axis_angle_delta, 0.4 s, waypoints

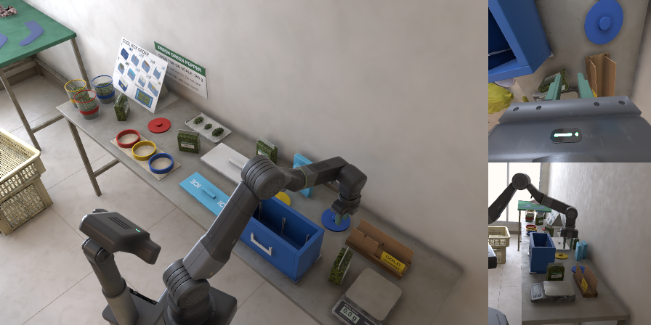R 564 -368 1008, 0 0 -100, 91 -41 -1, 30. Base. Camera -438 -459 2261, 63 31 -71, 44 -90 0

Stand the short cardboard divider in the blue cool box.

position: 4.4 -8.8 -4.6; rotation: 0.00 0.02 1.00 7.1
